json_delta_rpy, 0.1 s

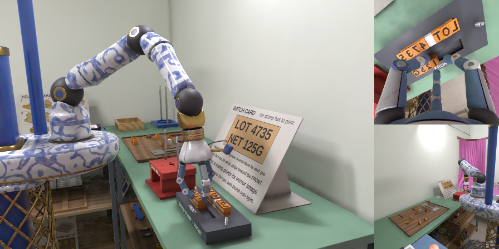R 390 -447 75, 5 -13 -99, -86 -51 3, 33, tips 0 -24 147, 21 12 146, -21 12 147. Base. Camera 102 -1217 422, 31 93 -18, 95 -32 -3

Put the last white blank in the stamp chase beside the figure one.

{"arm": {"position": {"x": 9.5, "y": 12.6, "z": 11.5}, "rotation": {"roll": 0.0, "pitch": 0.6, "yaw": 3.9}, "grip": 0.24}}
